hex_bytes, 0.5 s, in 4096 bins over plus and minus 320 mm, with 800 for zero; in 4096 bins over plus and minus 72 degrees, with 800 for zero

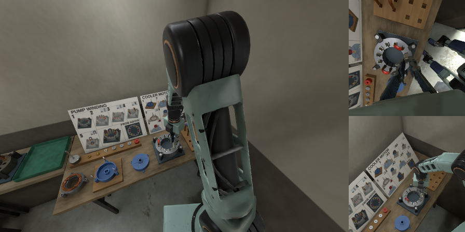R -2 579 419, -1 100 0, 79 0 -62, 13. Base. Camera 695, 0 67 74, 100 0 0

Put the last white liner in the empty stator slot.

80A7FA836800800800F3C800800800
